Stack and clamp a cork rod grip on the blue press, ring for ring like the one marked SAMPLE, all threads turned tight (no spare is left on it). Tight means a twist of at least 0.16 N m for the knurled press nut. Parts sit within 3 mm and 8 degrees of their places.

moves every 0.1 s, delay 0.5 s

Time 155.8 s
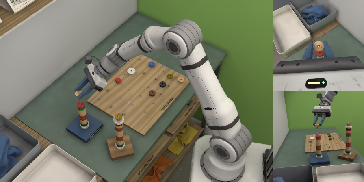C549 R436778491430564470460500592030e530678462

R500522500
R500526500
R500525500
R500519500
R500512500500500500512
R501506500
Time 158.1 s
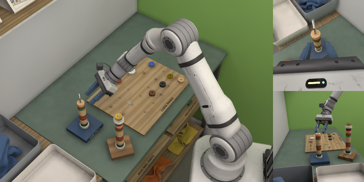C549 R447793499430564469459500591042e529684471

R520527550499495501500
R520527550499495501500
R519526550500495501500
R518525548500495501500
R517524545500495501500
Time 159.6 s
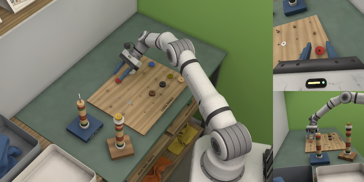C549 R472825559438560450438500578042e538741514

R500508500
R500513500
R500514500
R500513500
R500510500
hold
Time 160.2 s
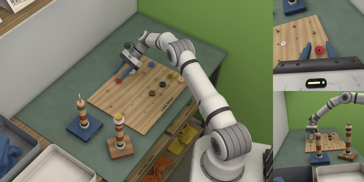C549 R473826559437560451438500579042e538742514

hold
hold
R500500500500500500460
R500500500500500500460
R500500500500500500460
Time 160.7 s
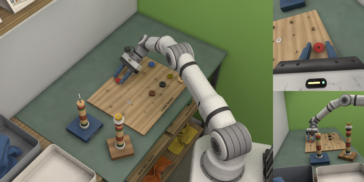C549 R472832560437560451438500579042e538747515

R500500500500500500461
hold
hold
R500498500
R500494500
R500487499
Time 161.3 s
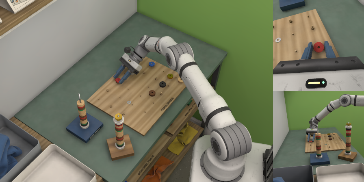C549 R472832560437560451438500579031e538747515

R500478497
R496470490
R492467478501502499500
R487466468502504498500
R485464461502505498500
R484465459501504498500
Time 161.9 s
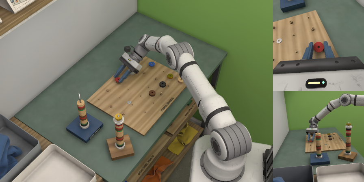C549 R472830559437560451438500579030e538745515

R483465458501504498500
R483465457502505498500
R484465457502505498500
R484465457502505497500
R483465458501504497500
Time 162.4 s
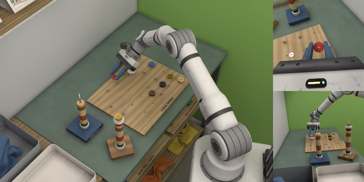C549 R468814548436563455442499581030e536721507

R483465458502504498500
R484465458502505498500
R484465458502505498500
R483465457501505498500
R480469459501504498500
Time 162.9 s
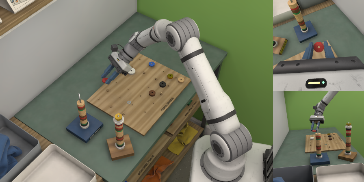C549 R459797527435566463449499586030e534696489

R477475462501504498500
R474484468501503499500
R473494476
R477501485
R484503492
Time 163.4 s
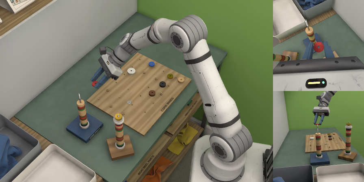C549 R450780506435570471457498590030e535679469

R491502496
hold
hold
R500500500
hold
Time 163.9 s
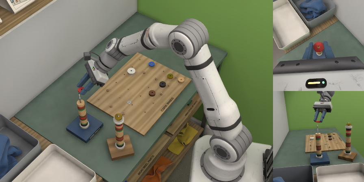C549 R438773492435572474460497592030e533675458

hold
R501502500499500499500
R501504500497500498500
R501505500
R500505500
R500504500
R500504500
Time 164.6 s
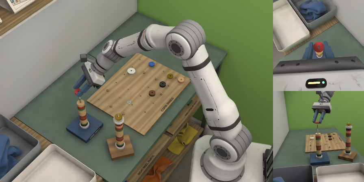C549 R436774491435572474460497592030e531676458

R500504500
R500504500
hold
R500501500
hold
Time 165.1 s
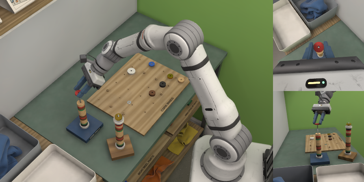C549 R436776491436572472460500592030e530677460

hold
R501505500
R501511500
R500521500
R500527500
R500525500
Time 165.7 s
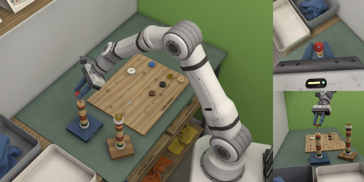C549 R436778491436572472460500592030e530677460

R501517500500500500513
R501508500
R500504500
hold
hold
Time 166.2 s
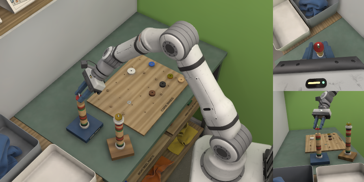C549 R436785491436572472460500592030e527680462

hold
hold
hold
R504499501
R509499503
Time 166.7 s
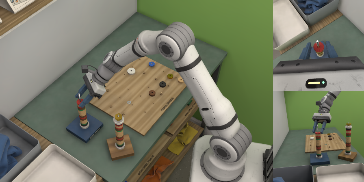C549 R436790491436572472460500592043e525682464

R517499508
R524500512
R532503518
R539507523500500501500
R543513528
R544518531499500501500
R543520532499500501500
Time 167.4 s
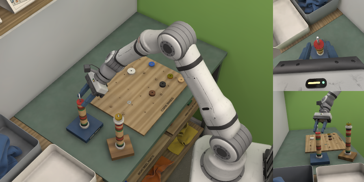C549 R439789492436572472460500592043e527682465

R543520532
R544520532500500501500
R544520532
R544521533499500501500
R543521532499500501500
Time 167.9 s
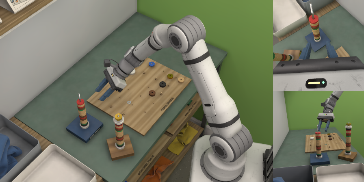C549 R458794503435571472460500592043e534682472

R543520532500500502500
R544520532500500501500
R544520532499500501500
R544520532499500501500
R543520532
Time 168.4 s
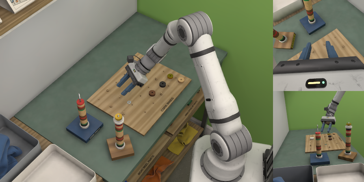C549 R480804519434569471460500592043e543688487

R543520532500500501500
R541519530
R539518528500500501500
R532514523500500501500
R525511518
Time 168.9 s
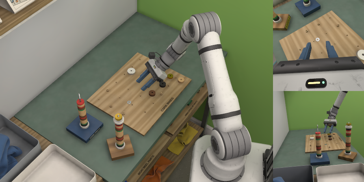C549 R502814535432566470460500592043e555699500

R517508513500500501500
R510505508
R505502504
hold
hold
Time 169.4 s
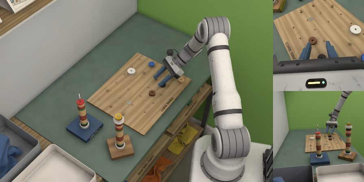C549 R522823549430565470460500592043e568711510

hold
R500504500
R500508500
R500513500
R500514500
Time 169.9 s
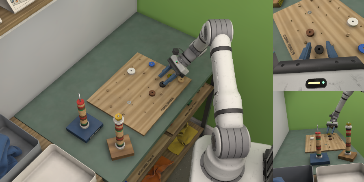C549 R527825553430564470460500592043e571715513

R500513500
R500510500
R500506500
hold
hold
R500499500500500500460
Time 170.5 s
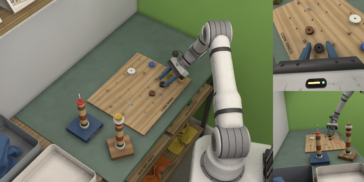C549 R527830553430564470460500592043e571718514

R500499500500500500460
R500500500500500500460
hold
R500500500
R500496500
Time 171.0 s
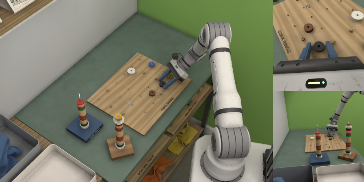C549 R527833553430564470460500592043e571720515

R499491500
R498482499
R494474496
R484470488
R473470480
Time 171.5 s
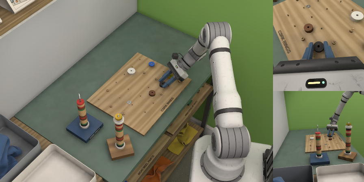C549 R527832553430564470460500592030e571720515

R464471473
R460471471499500500500
R458471469
R458471469
R458471469
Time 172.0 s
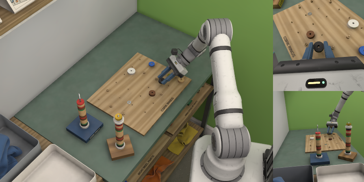C549 R525823551430564470460499592030e569712511

R459471470
R459472470
R459472469
R458471469
R458471469
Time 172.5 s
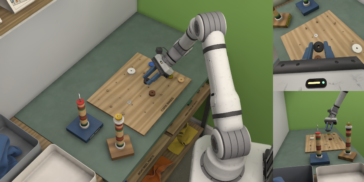C549 R505809537430564470460500592030e558697500

R459471469
R459471470
R459471470
R458472469
R458472469
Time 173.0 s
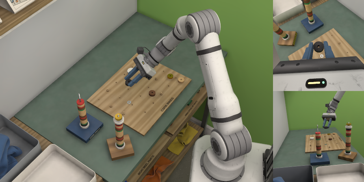C549 R484795522430565470460500592030e548685485

R458472470
R459478472
R459485474
R463494478
R470500484
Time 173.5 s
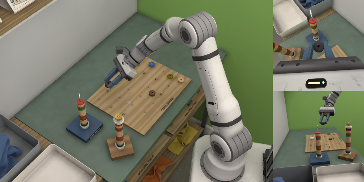C549 R463781507430565470460500592030e542677470

R480503490
R488502495
R494501498
hold
hold
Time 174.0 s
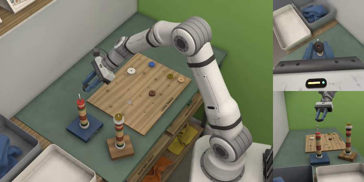C549 R442772494430565470460500592030e535675461

hold
hold
R501502499
R501504499
R501505499
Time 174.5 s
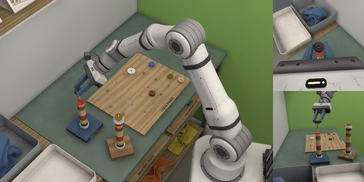C549 R436773491430565470460500592030e532676460

R500504500
R500504500
R500504500
R500505500
R500505500
R500505500
R500504500
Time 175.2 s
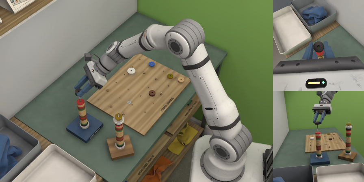C549 R436774491430565470460500592030e531677461

hold
R500501500
hold
hold
R500504500
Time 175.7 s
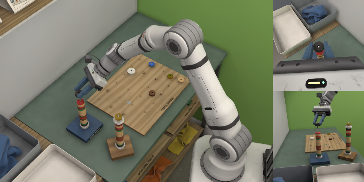C549 R436777491430565470460500592030e530678462

R501509500
R500517500
R500521500
R500519500
R501513500500500500513
R501506500
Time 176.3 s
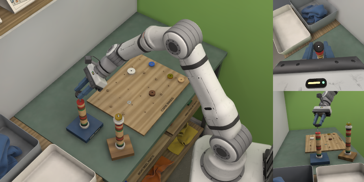C549 R436778491430565470460500592030e530678462

R500503500
hold
hold
hold
hold
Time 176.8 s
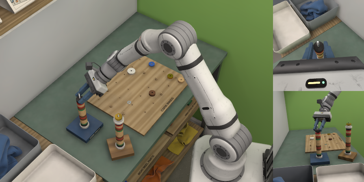C549 R436786491430564470460500592030e527682465

hold
R504500502
R509499504
R518499509
R524500514500500500510
R529505524
R530510534
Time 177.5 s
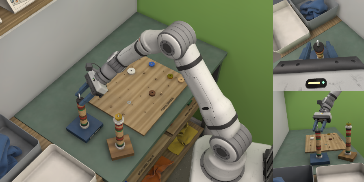C549 R436787491430564470460500592043e526682465

R529518542
R527522547
R525524549
R524523549
R524523548
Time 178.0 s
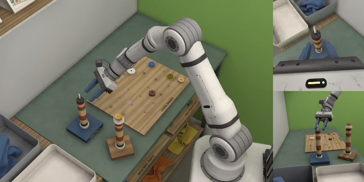C549 R447788498430564470460500592048e530681468

R525524548
R525524549
R525524549
R525524549
R525524548
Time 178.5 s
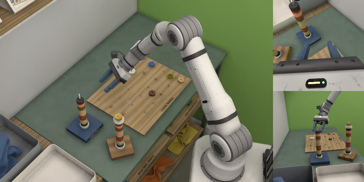C549 R460799521430564469460500592053e534691484

R524523549
R524523548
R523522546
R522521543
R518518537
